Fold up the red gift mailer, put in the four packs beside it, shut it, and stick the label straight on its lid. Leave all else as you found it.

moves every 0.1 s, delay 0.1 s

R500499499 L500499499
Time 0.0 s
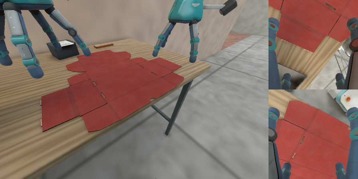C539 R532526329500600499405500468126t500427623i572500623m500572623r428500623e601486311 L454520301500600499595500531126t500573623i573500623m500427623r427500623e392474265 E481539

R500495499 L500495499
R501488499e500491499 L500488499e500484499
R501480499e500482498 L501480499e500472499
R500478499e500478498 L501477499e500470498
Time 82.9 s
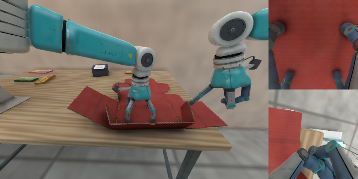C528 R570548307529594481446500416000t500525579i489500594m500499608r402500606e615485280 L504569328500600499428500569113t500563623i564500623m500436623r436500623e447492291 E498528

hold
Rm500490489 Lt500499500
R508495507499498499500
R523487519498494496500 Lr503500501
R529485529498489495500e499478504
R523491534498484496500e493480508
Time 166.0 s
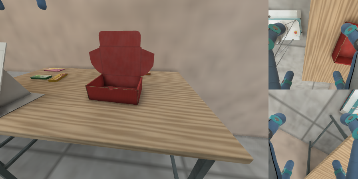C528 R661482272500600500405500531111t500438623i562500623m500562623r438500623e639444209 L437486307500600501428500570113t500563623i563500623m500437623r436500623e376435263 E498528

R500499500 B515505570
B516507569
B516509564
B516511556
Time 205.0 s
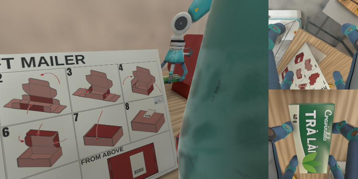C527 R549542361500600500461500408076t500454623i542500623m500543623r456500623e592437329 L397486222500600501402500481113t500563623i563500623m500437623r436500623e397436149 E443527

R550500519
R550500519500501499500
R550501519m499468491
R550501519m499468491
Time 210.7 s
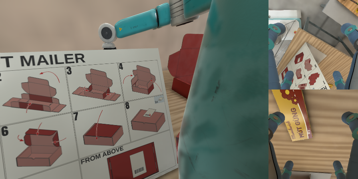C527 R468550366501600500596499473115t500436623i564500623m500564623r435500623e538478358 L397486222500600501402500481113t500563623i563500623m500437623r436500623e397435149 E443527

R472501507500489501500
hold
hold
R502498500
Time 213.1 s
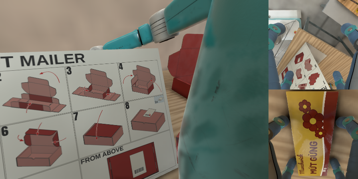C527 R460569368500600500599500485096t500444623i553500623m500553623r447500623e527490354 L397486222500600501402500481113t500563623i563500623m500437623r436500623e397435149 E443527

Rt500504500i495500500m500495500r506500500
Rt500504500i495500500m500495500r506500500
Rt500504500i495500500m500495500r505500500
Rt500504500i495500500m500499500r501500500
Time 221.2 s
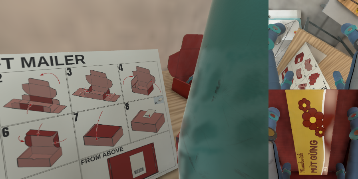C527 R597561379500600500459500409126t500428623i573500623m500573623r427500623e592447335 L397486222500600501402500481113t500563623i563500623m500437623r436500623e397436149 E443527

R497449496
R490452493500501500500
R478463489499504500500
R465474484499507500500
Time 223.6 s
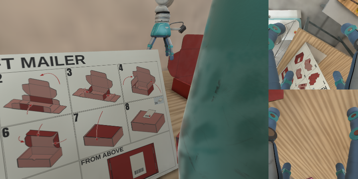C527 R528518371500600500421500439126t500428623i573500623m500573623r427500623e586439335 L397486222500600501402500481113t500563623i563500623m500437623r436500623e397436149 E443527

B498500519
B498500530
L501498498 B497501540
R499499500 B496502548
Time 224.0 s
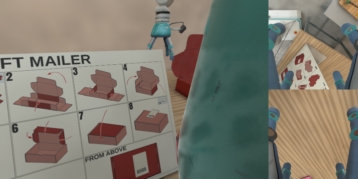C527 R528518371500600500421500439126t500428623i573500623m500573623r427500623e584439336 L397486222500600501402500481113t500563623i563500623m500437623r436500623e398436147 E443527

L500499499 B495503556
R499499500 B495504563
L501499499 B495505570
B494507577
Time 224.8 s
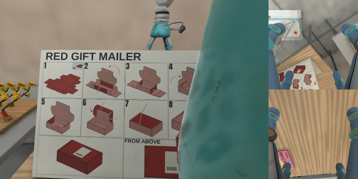C527 R528518371500600500421500439126t500428623i573500623m500573623r427500623e586440335 L397486221500600501402500481113t500563623i563500623m500437623r436500623e397436148 E443527

B493516590
B493519586
B493521581
R500499499 B493523576
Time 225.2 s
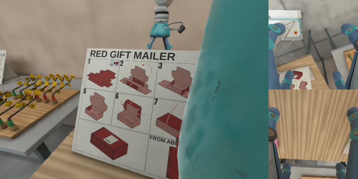C527 R527518371500600500421500439126t500428623i573500623m500573623r427500623e583440338 L397486221500600501402500481113t500563623i563500623m500437623r436500623e399436145 E443527

B493525570
B493527561
R501499500 B493529552
L500499500 B494531543
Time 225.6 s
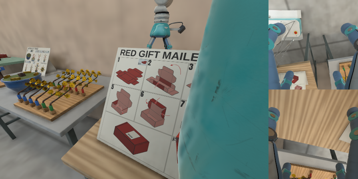C527 R527518371500600500421500439126t500428623i573500623m500573623r427500623e584440337 L397486221500600501402500481113t500563623i563500623m500437623r436500623e398436147 E443527

R501499500 L500499501 B494532533
B494533520
R503498499 B495534511
hold
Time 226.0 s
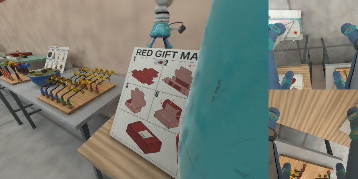C527 R528518371500600500421500439126t500428623i573500623m500573623r427500623e586439335 L397487222500600501402500481113t500563623i563500623m500437623r436500623e398436148 E443527

hold
L500499501
hold
R501499500
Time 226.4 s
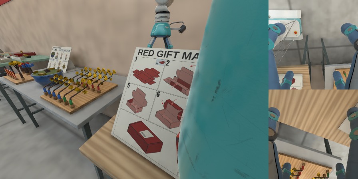C527 R528518370500600500421500439126t500428623i573500623m500573623r427500623e586439335 L397486222500600501402500481113t500563623i563500623m500437623r436500623e397436149 E443527

hold
hold
R516510513500504500500 B500500500
R532520526500509500500
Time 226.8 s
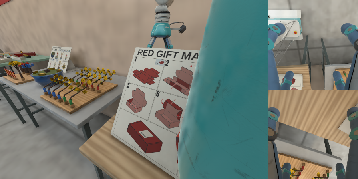C527 R529518371500600500421500439126t500428623i573500623m500573623r427500623e587439335 L397486222500600501402500481113t500563623i563500623m500437623r436500623e397436149 E443527

R539525532500510500500
R539525531500510500500 L502498498
R539524530500510500500
R538524531500510500500
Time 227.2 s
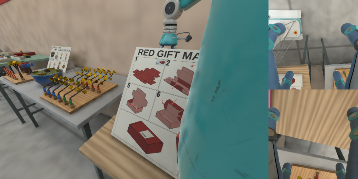C527 R545529384500600500412500452126t500428623i573500623m500573623r427500623e586441336 L397486222500600501402500481113t500563623i563500623m500437623r436500623e397436149 E443527

R537525531501510500500
R539525530501511500500 L500499501
R540524530500511500500
R539524531500510500500
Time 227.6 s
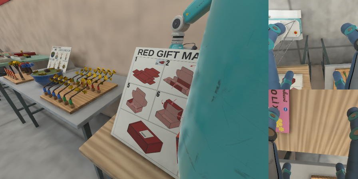C527 R562541397500600500406500466126t500428623i573500623m500573623r427500623e585449341 L397486222500600501402500481113t500563623i563500623m500437623r436500623e397436149 E443527

R538525531501510500500
R535523528501509500500
R522514517501506500500
R508504506
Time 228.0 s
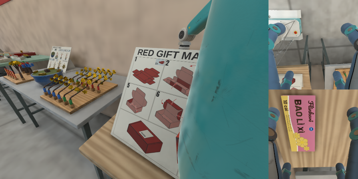C527 R577552410499600500402499480126t500428623i573500623m500573623r427500623e582462346 L397486222500600501402500481113t500563623i563500623m500437623r436500623e397436149 E443527

hold
hold
R499515508500498500500 L501499500
R497530516500497500500
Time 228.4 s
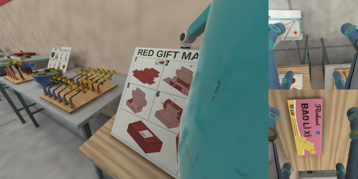C527 R578552410500600501402500480126t500428623i573500623m500573623r427500623e581465348 L397486222500600501402500481113t500563623i563500623m500437623r436500623e397436149 E443527

R496534513
R498527507500499500500
R500522502
R501520501
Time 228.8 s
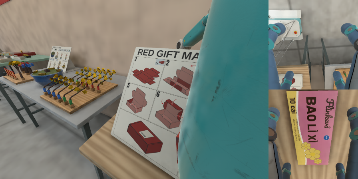C527 R577566415500600500403500477126t500428623i573500623m500573623r427500623e576479351 L397486222500600501402500481113t500563623i563500623m500437623r436500623e397436149 E443527

R501512500
hold
hold
hold
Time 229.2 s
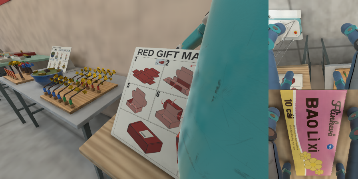C527 R577570415500600500403500477126t500428623i573500623m500573623r427500623e575482351 L397486222500600501402500481113t500563623i563500623m500437623r436500623e397436149 E443527

Rt500504500i496500500m500495500r504500500
R500499500t500505500i495500500m500494500r505500500
hold
Rt500504500i496500500m500495500r503500499
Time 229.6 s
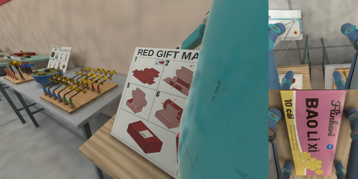C527 R577570415500600500403500477123t500432623i569500623m500568623r432500624e575482351 L397486222500600501402500481113t500563623i563500623m500437623r436500623e397436149 E443527

Rt500503500i496500500m500495500r504500500
Rt500503500i495500500m500495500r504500500
Rt500503500i496500500m500495500r504500500
Rt500503500i496500500m500495500r504500500
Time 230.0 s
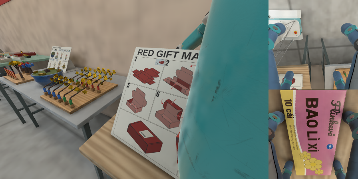C527 R577570415500600500403500477113t500436623i564500623m500562623r436500623e575482351 L397486222500600501402500481113t500563623i563500623m500437623r436500623e397436149 E443527

Ri496500500m500495500r504500500
Rt500503500i495500500m500499500r499500500
Rt500503500i495500500m500501500
Rt500499500i499500500m500499500r501500500
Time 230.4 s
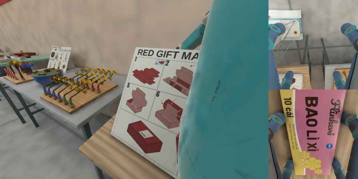C527 R577570415500600500403500477108t500439623i560500623m500561623r437500623e575482351 L397486222500600501402500481113t500563623i563500623m500437623r436500623e397436149 E443527

Rt500508501i486500501m500483501r516500501
Rt500519501i471500500m500469499r531500500
Rt500528499i460500496m500461495r540500497
R501495500m500462495
R501489500t500524499
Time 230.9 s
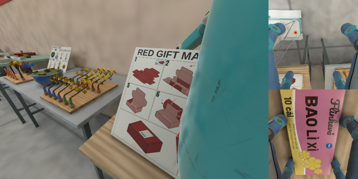C527 R577570415500600500403500477100t500442624i556500624m500556623r442500624e575482351 L397486222500600501402500481113t500563623i563500623m500437623r436500623e397436149 E443527

R501477500
R500470500
R500478499
hold
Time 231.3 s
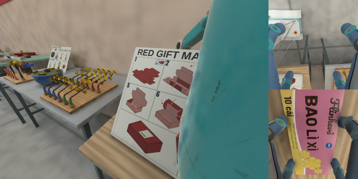C527 R577560415500600500403500477099t500443624i554500624m500555623r442500624e578474350 L397486222500600501402500481113t500563623i563500623m500437623r436500623e397436149 E443527

hold
R501499500i467499496r537499496
R499495499
R488481493
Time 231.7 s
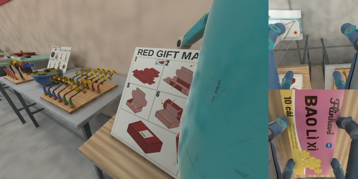C527 R577560415500600500403500477098t500444624i553500624m500555623r442500624e578473350 L397486222500600501402500481113t500563623i563500623m500437623r436500623e397436149 E443527

R476465486
R471457481500498500500
R470457479500495500500
R471459477500489500500
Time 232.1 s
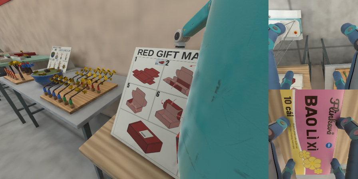C527 R567546409500600500403500475097t500445624i552500624m500555623r442500624e582457346 L397486222500600501402500481113t500563623i563500623m500437623r436500623e397436149 E443527

R471460476500484500500
R470460475499483500500
R470460475499483500500
R470459475500483500500i470500496m499463495
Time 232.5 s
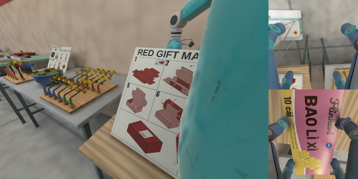C527 R553529399500600500411500454097t500445624i552500624m500555623r442500624e585446340 L397486222500600501402500481113t500563623i563500623m500437623r436500623e397436149 E443527

R471459475500483500500m499463495
R471460475499483500500m498463495e506493492
R470460475499483500500m498463495
R470460475500483500500i468500496m498464495
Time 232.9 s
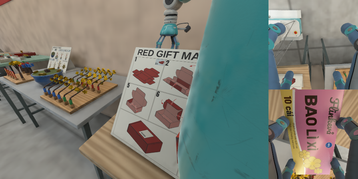C527 R540512389500600500426500433098t500444624i553500624m500555624r442500624e587441336 L397486222500600501402500481113t500563623i563500623m500437623r436500623e397436149 E443527

R470461474500483500500m498464495
R468463473499483500500m498465495
R467467473499483500500m498465495
R465473473499482501500m498465495
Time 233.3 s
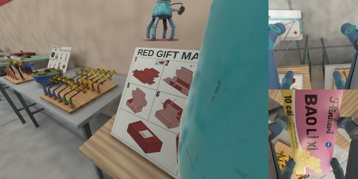C527 R526496378500600500445500416098t500443624i554500624m500554624r443500624e585442338 L397486222500600501402500481113t500563623i563500623m500437623r436500623e397436149 E443527

R464479471500481501500m498465495
R462485470500481500500i467499495m498465495
R461489470500481500500i467499495m498465495r536499496
R460492470499481500500i467499495m498465495r536499496
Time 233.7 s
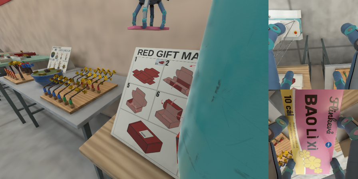C527 R510488366500600500471500404098t500443624i554500624m500554624r443500624e576450347 L397486222500600501402500481113t500563623i563500623m500437623r436500623e397436149 E443527

R459494469500481500500i467499495m498465495r536499496
R459494468500481500500i467499495m498465495r536499496e456512517
R459494469500481500500i467499495m498465495r536499496e457501511
R459494469500481500500i467499495m498465495r536498496e458492506
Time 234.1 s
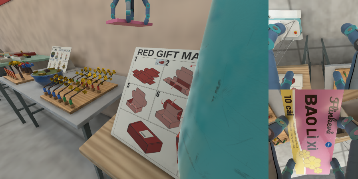C527 R492486353500600500499500400098t500443624i554500624m500554624r443500624e558456354 L397486222500600501402500481113t500563623i563500623m500437623r436500623e397436149 E443527

R462494471500482500500i467498495m498465495r536498496e460488502
R477495481500489500500i467498495m498465495r536498496
Ri467498495m498465495r536498496
R501499499499500501500i467498495m498465495r536498496
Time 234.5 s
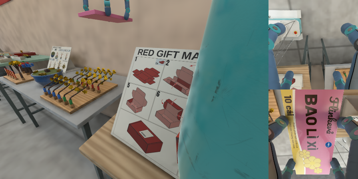C527 R479484343501600501520500402098t500443624i554500624m500554624r443500624e546452355 L397486222500600501402500481113t500563623i563500623m500437623r436500623e397436149 E443527

R502499500i467498495m498465495r536498496
Ri467498495m498465495r536498496
Ri467498495m498465495r536498496 B496500500
Ri467498495m498465495r536497496 B488500500
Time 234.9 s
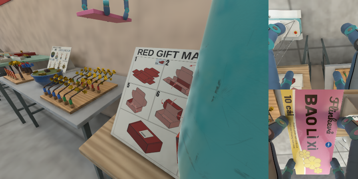C527 R479484344500600500520500402098t500443624i554500624m500554624r443500624e548453355 L397486222500600501402500481113t500563623i563500623m500437623r436500623e398436149 E443527

Ri467497495m498465495r536497496 B480500501
Ri467497495m498465495r536497496 B472500503
Ri467497495m498465495r536497496 B464499504
Ri467497495m498465495r536497496 B456499504
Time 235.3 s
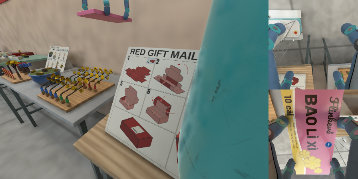C527 R479484343500600500520500402098t500443624i554500624m500554624r443500624e549453354 L397486222500600501402500481113t500563623i563500623m500437623r436500623e399436147 E443527

Ri467497495m498465495r536497496 B449499504
Ri467497495m498465495r536497496 B444499503
Ri467497495m498465495r536497496 B439499502
Ri467497495m498465495r536496496 B435499502
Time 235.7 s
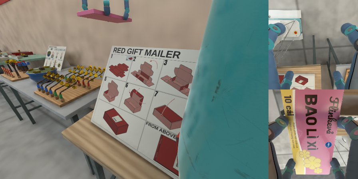C527 R479484343500600500520500402098t500443624i554500624m500554624r443500624e550453353 L397486222500600501402500481113t500563623i563500623m500437623r436500623e400436147 E443527

Ri467496495m498465495r536496496 B431499502
Ri467496495m498465495r536496496 B429499501
Ri467496495m498465495r536496496 B429500500
Ri467496495m498465495r536496496 B429500500
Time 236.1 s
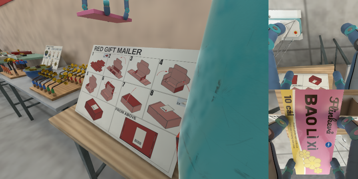C527 R479484343500600500520500402098t500443624i554500624m500554624r443500624e550453353 L397486222500600501402500481113t500563623i563500623m500437623r436500623e400436147 E443527

Ri467496495m498466495r536496496 B430500500
Ri467496495m498466495r536496496 B433500500
Ri467496495m498466495r536496496 B437500500
Ri467496495m498466495r536496496 B441500500
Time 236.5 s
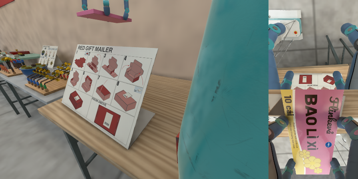C527 R479484344500600500520500402098t500443624i554500624m500554624r443500624e549453354 L397486222500600501402500481113t500563623i563500623m500437623r436500623e400436147 E443527

Ri468496495m498466495r536496496 B446500500
Ri468496495m498466495r536496496 B452500500
Ri468496495m498466495r536496496 B459500500
Ri468496495m498466495r537495496 B467500500
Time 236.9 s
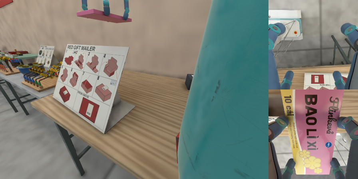C527 R479484344500600500520500402098t500443624i554500624m500554624r443500624e548453354 L397486222499600501402500481113t500563623i563500623m500437623r436500623e399436148 E443527

Ri468495496m498466495r537495496 B476500500
Ri468495496m498466495r537495496 B484500500
Ri468495496m498466495r536495496 B492500500
Ri468495496m498466495r537495496
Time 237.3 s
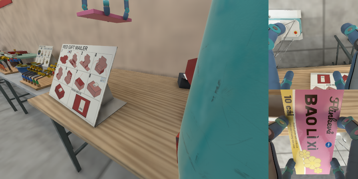C527 R479484344500600500520500402098t500443624i554500624m500554624r443500624e547453355 L397486222500600501402500481113t500563623i563500623m500437623r436500623e397436149 E443527

Ri468495496m498466495r537495496
Ri468495496m498466495r537495496
Ri468495496m498466495r537495496
Ri468495496m498467495r537495496
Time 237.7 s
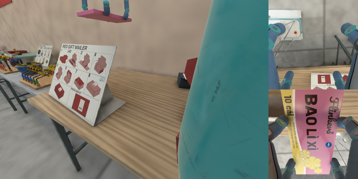C527 R479484344500600500520500402098t500443624i554500624m500554624r443500624e547453355 L397486222500600501402500481113t500563623i563500623m500437623r436500623e397436149 E443527

Ri468495496m498467495r537495496
Ri468495496m498467495r537495496
Ri468495496m498467496r537495496
Ri468495496m498467496r537495496
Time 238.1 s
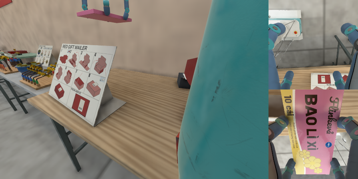C527 R479484344500600500520500402098t500443624i554500624m500554624r443500624e547453355 L397486222500600501402500481113t500563623i563500623m500437623r436500623e397436149 E443527

Ri468495496m498467496r537495496
Ri468495496m498467496r537494496 B500500498
Ri468495496m498467496r537494496 B499500492
Ri468494496m498467496r537494496 B499500484
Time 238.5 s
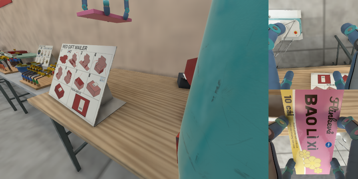C527 R479484344500600500520500402098t500443624i554500624m500554624r443500624e547453355 L397486222500600501402500481113t500563623i563500623m500437623r436500623e397436149 E443527

Ri468494496m498467496r537494496 B499500476
Ri468494496m498467496r537494496 B499499470
R502499500i468494496m498467496r537494496 L501499500 B498498464
Ri468494496m498467496r537494496 L500499501 B498497458
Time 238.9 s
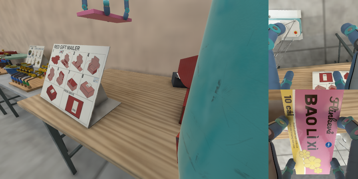C527 R479484344500600500520500402098t500443624i554500624m500554624r443500624e549453355 L397486222500600501402500481113t500563623i563500623m500437623r436500623e396436150 E443527

Ri468494496m498468496r537494496 B498496452
Ri468494496m498468496r537494496 B497495447
R501498500i468494496m498468496r537494496 B497493442
Ri468494496m498468496r537494496 B497491436
